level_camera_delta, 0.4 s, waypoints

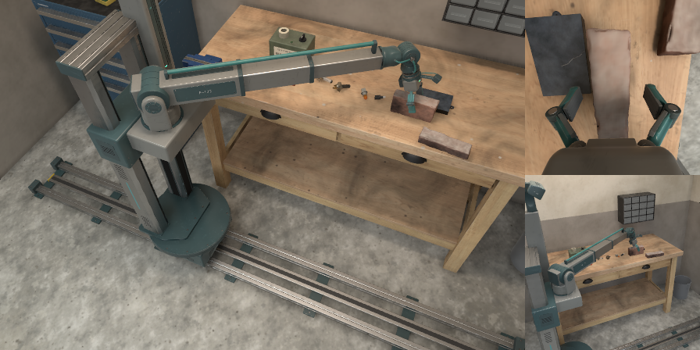R 545 1232 1253, 31 94 -16, -45 0 -89, 96. Base. Camera 1291, -4 80 60, 100 5 0

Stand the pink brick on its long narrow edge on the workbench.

R500501500500499500445 B499500500
